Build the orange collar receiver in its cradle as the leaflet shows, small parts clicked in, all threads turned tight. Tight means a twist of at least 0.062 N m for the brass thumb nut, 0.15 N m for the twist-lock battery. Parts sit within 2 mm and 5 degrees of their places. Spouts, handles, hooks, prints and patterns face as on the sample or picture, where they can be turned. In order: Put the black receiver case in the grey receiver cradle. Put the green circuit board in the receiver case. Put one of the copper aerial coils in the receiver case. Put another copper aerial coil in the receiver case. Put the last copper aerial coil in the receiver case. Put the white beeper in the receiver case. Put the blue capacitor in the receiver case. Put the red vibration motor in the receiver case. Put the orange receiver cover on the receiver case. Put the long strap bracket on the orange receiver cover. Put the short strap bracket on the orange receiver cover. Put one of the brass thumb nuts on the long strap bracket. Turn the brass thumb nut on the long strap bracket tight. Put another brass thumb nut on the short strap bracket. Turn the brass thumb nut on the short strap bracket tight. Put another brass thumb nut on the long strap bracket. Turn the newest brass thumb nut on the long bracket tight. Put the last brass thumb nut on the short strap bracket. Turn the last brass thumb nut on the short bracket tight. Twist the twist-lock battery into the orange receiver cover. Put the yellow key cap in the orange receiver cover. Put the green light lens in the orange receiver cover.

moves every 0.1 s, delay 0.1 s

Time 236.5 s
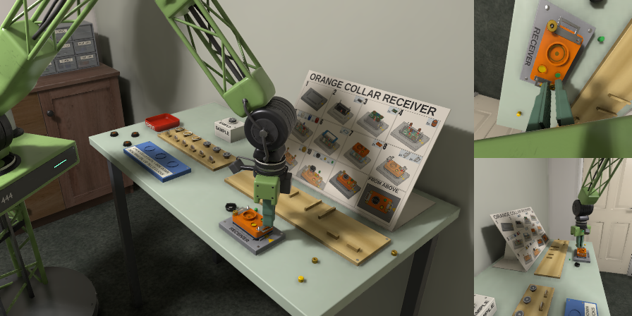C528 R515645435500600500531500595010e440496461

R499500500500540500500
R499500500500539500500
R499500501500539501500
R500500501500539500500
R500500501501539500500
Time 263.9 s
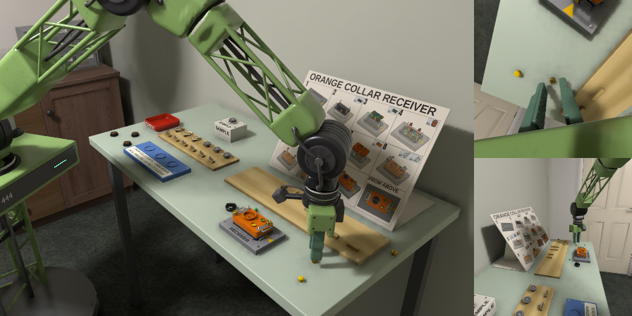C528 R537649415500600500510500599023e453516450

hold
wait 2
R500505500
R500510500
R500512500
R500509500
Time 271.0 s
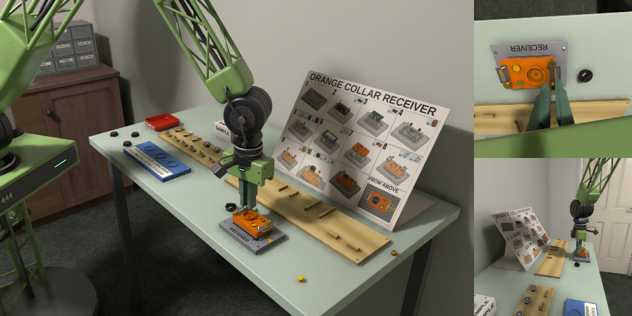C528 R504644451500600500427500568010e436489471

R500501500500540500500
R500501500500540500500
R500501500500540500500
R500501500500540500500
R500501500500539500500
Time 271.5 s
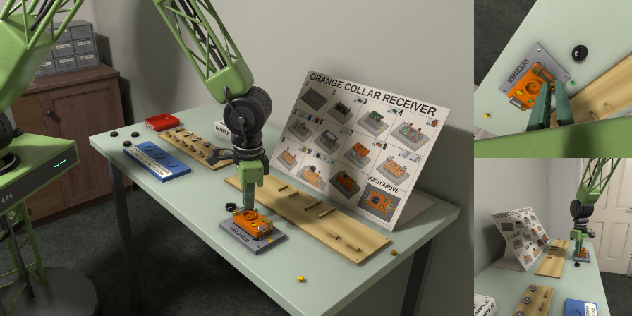C528 R504644451500600500493500600010e436489470

R500501500500539500500
R500501500500540500500
R500501500500540500500
R500501500500540500500
R500501500500540500500
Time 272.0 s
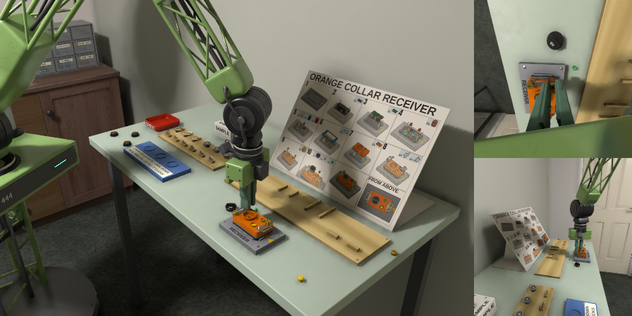C528 R504644451500600500562500578010e436489470

R500501500500540500500
R500501500500539500500
R500501500500539500500
R500501500500540500500
R500501500500540500500
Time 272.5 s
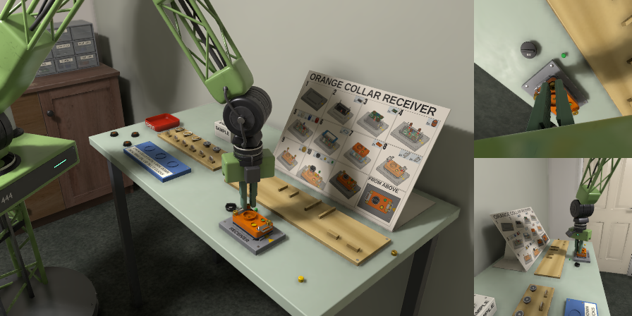C528 R504644451500600500599500516010e436489470

R500501500500540500500
R500501500500540500500
R500501500500539500500
R500501500500539500500
R500501500500540500500
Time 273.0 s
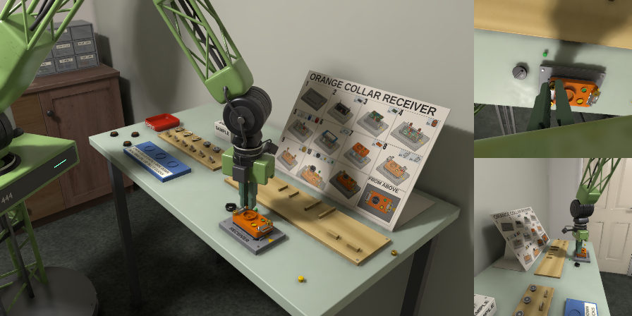C528 R504644451500600500583500445010e436489470

R500501500500540500500
R500501500500540500500
R500501500500540500500
R500501500500539500500
R500501500500537500500
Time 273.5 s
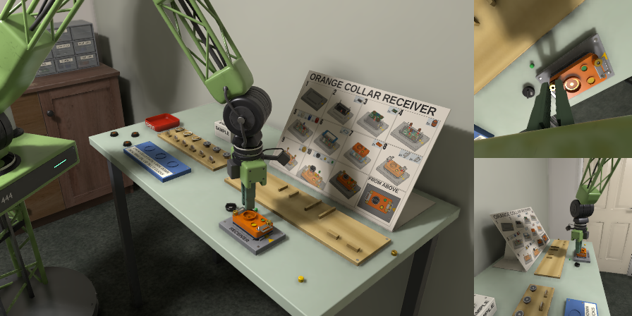C528 R504644451500600500523500403010e436489471

R500501500500523500500
R500501500500508500500
hold
hold
R500500500500500500510
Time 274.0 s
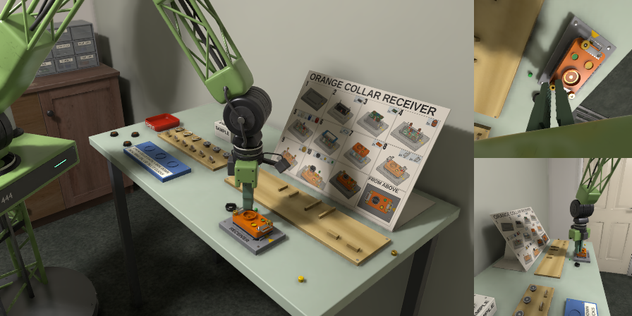C528 R504644451500600500488500401010e436489471

R500499500500498500506
R500497500500488500500
R500497500500477500500
R500497500500468500500
R500498500500462500500
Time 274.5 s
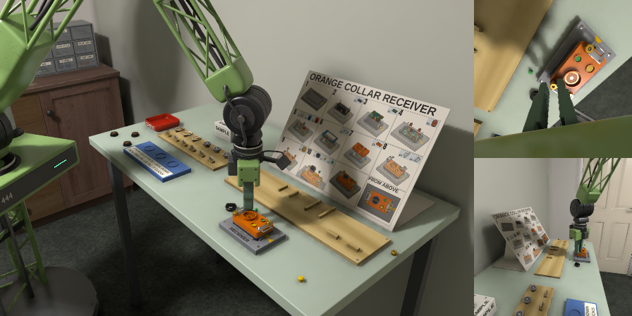C528 R504643451500600500505500400016e435489471

R500500500500460500500
R500500500500460500500
R500500500500459500500
R500500500500459500500
R500500500500459500500
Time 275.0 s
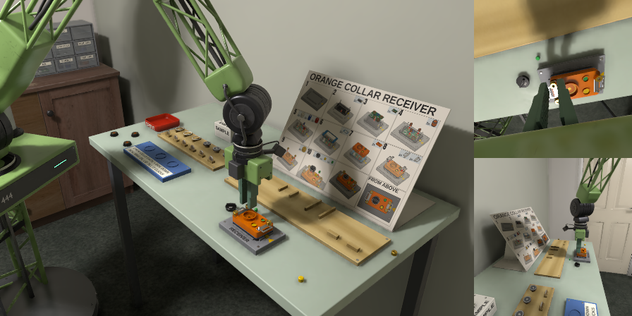C528 R504643451500600500571500429016e435488471

R500500500500460501500
R500500500500460501500
R500500500500459500500
R500500500500459500500
R500500500500459500500
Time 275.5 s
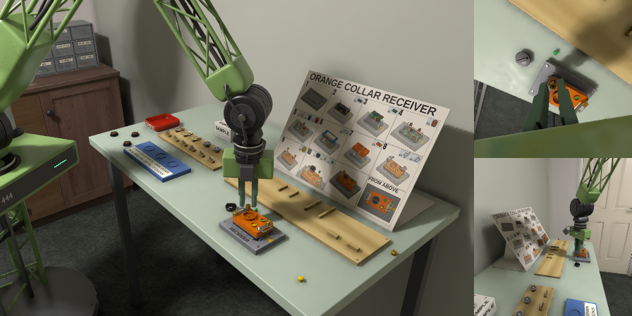C528 R504643451500600500600500498016e435488471

R500500500500459500500
R500500500500459500500
R500500500500460500500
R500500500500460500500
R500500500500459500500
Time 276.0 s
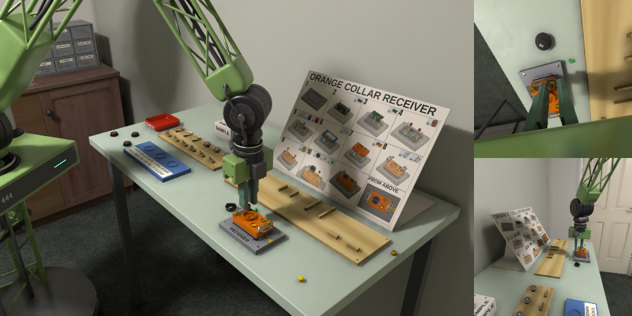C528 R504643451500600500574500567016e435488471

R500500500500459500500
R500500500500459500500
R500500500500459500500
R500500500500460500500
R500500500500460500500
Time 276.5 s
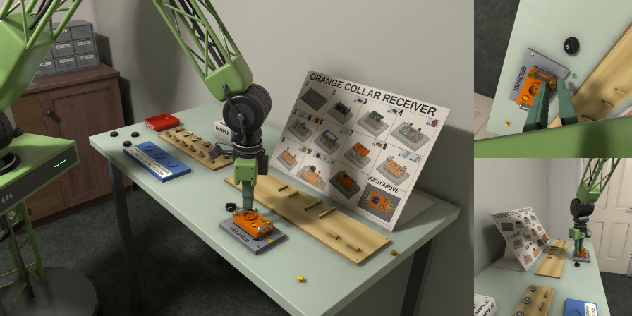C528 R504643451500600500506500600016e435488471

R500500500500459500500
R500500500500459500500
R500500500500459500500
R500500500500459500500
R500501500500459500500
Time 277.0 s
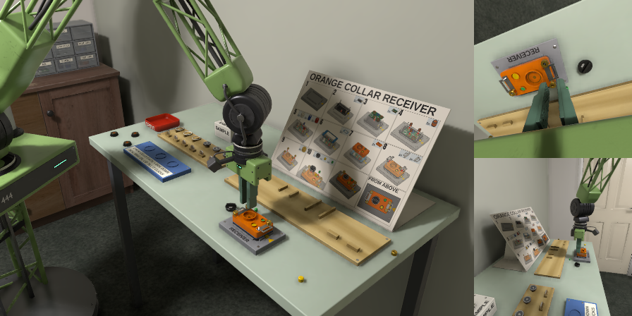C528 R504643451500600500436500577016e435488471

R500500500500460500500
R500499500500460500500
R500500500500459500500
R500500500500459500500
R500500500499459500500
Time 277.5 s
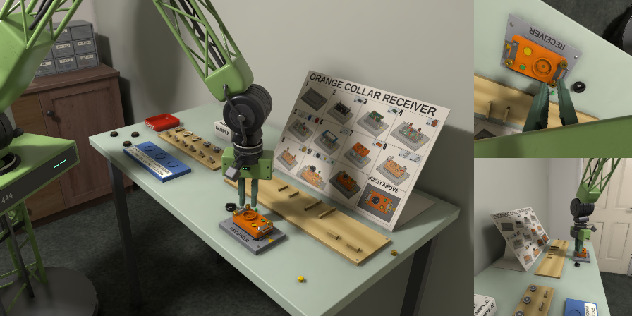C528 R504643451500600500401500511016e435488471

R500500500499459500500
R500500500500460500500
R500500500500460500500
R500500500500460500500
R500502500500465500500
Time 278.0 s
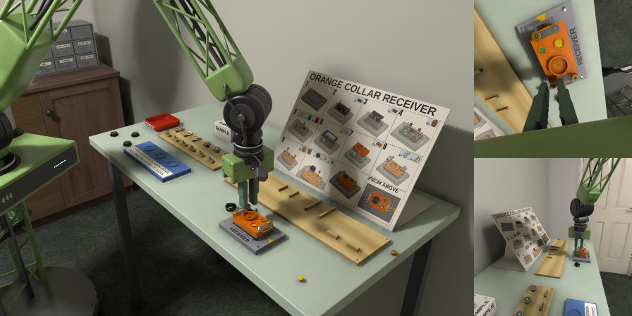C528 R504643451500600500420500440016e435488471

R500504500500472500500
R500503500500484500500
hold
hold
hold
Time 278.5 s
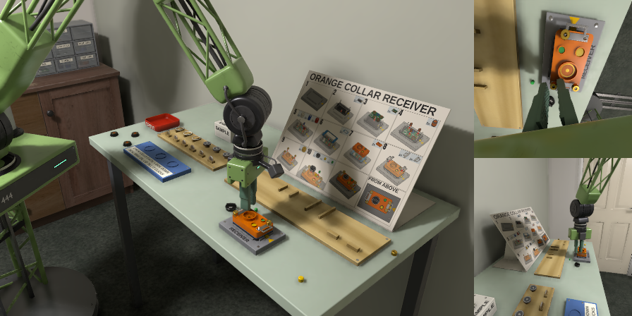C528 R504644451500600500451500413016e436489471

R500500500500500500484
hold
hold
hold
hold
hold
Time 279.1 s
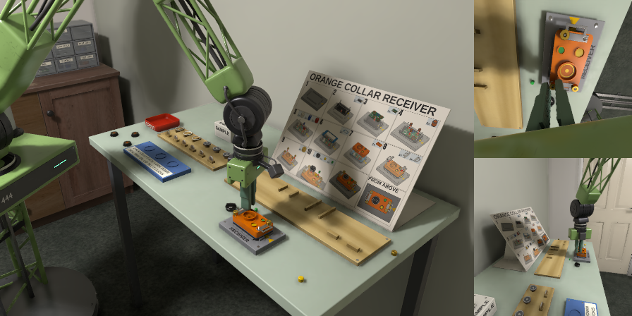C528 R504644451500600500451500413010e436489471

R500500500500509500500
R500500500500524500500
R500500500500535500500
R500500500500539500500
R500500500500540500500
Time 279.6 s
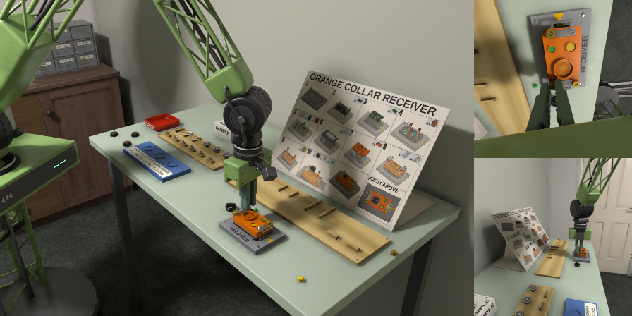C528 R504644451500600500427500432010e436489471

R500500500500539500500
R500500500500539500500
R500500500500539500500
R500500500500539500500
R500500500500539500500
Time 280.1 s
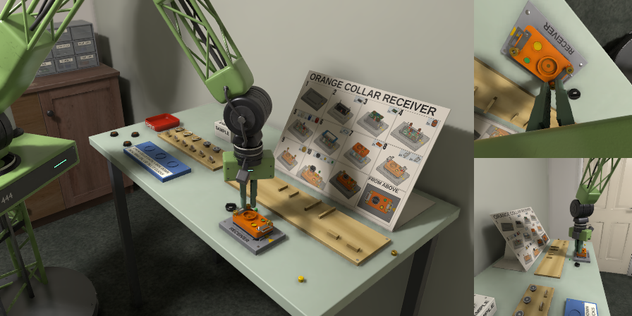C528 R504644451500600500400500498010e436489471

R500500500500540500500
R500500500500540500500
R500500500500539500500
R500500500500539500500
R500500500500539500500
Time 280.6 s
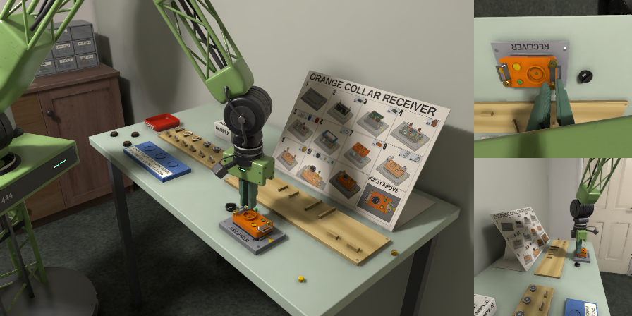C528 R504644451500600500425500566010e436489471

R500500500500539500500
R500500500500539500500
R500500500500540500500
R500500500500540500500
R500500500500539500500
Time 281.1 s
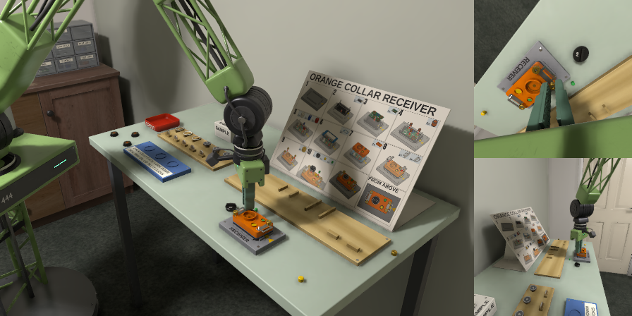C528 R504644451500600500489500599010e436489470

R500500500500539500500
R500500500500539500500
R500500500500539500500
R500500500500539500500
R500500500500540500500
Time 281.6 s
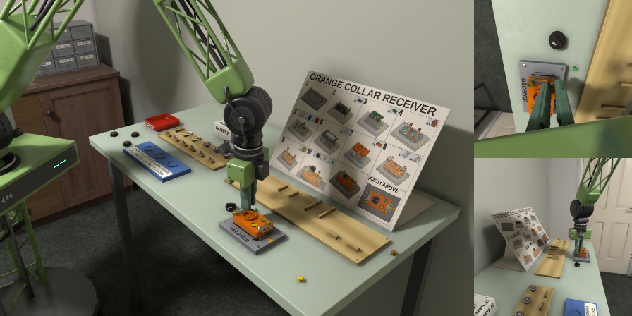C528 R504644451500600500558500581010e436489470

R500500500500540500500
R500500500500539500500
R500500500500539500500
R500500500500539500500
R500500500500539500500
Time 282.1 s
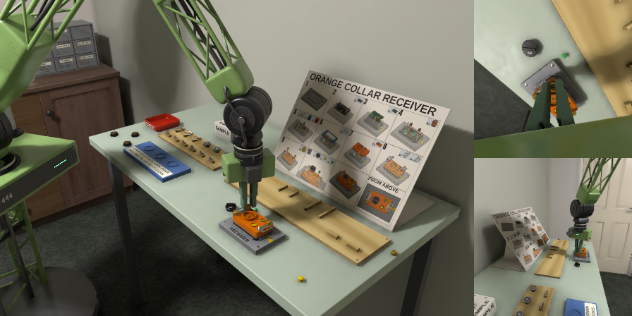C528 R504644451500600500598500521010e436489470

R500500500500539500500
R500500500500540500500
R500500500500540500500
R500500500500539500500
R500500500500539500500
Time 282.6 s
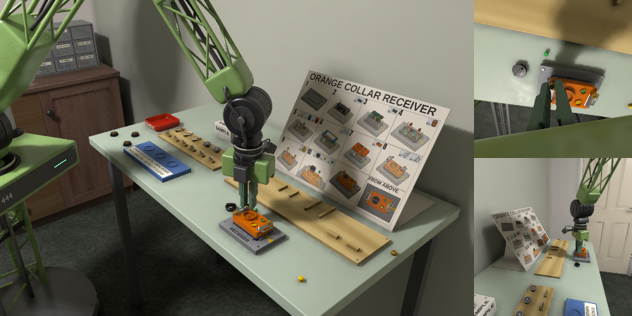C528 R504644451500600500586500450010e436489470

R500500500500539500500
R500500500500539500500
R500500500500539500500
R500500500500540500500
R500500500500540500500
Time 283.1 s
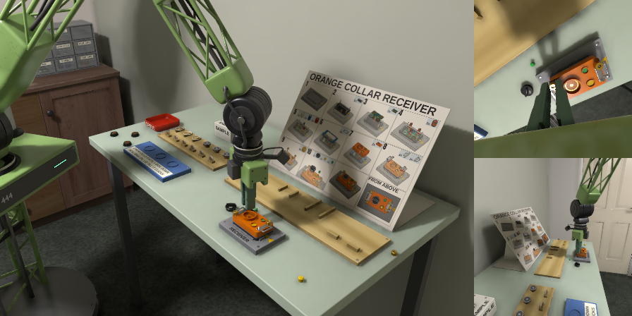C528 R504644451500600500531500405010e436489470

R500500500500530500500
R500500500500514500500
R500500500500504500500
hold
hold
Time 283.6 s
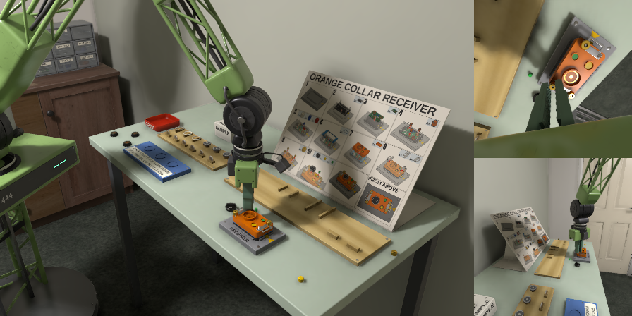C528 R504644451500600500488500401010e436489470

R500500500500500500510
R500500500500500500505
hold
hold
R500498500500494500500
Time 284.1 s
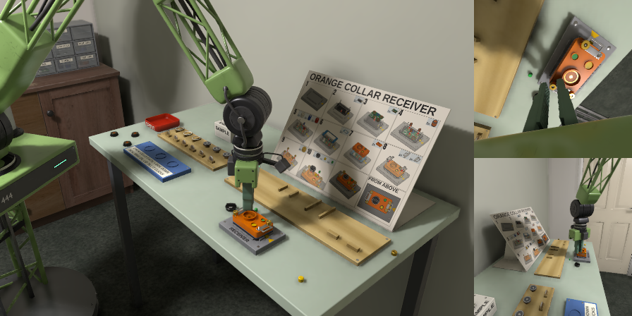C528 R504644451500600500488500401015e436489470

R500496500500483500500
R499496500500472500500
R500498500500465500500
R500500500500461500500
R500500500500459500500
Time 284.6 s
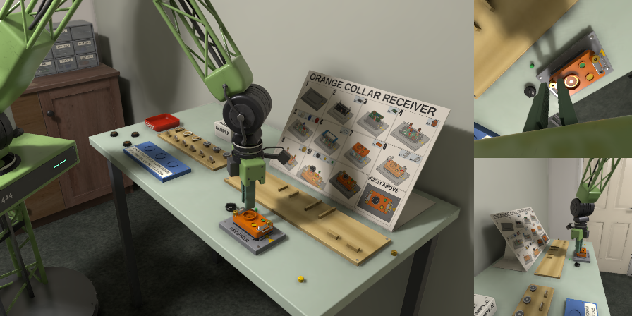C528 R504643450500600500532500405015e435488471

R500500500500459500500
R500500500500460500500
R500500500500460500500
R500500500500459500500
R500500500500459500500
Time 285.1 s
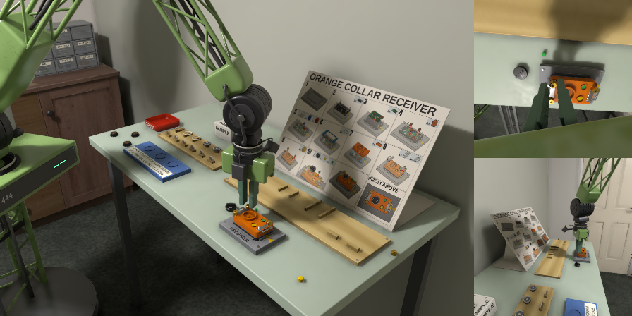C528 R504643451500600500589500454015e435488471

R500500500500459500500
R500500500500459500500
R500500500500459500500
R500500500500460500500
R500500500500460500500
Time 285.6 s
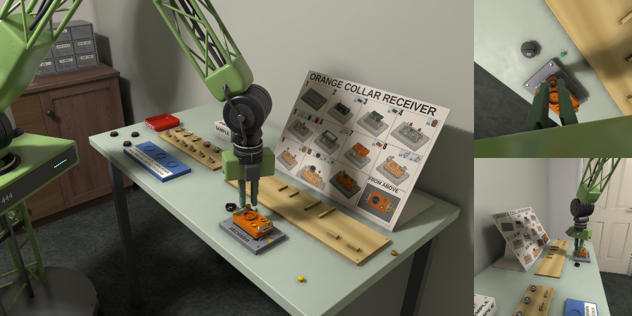C528 R504643451500600500596500528015e435488471

R500500500500459500500
R500500500500459500500
R500500500500459500500
R500500500500459500500
R500500500500459500500
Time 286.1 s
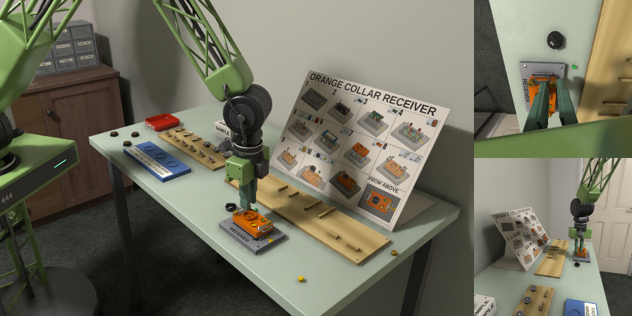C528 R504643451500600500550500587015e435488471

R500500500500460500500
R500500500500460500500
R500500500500459500500
R500500500500459500500
R500500500500459500500
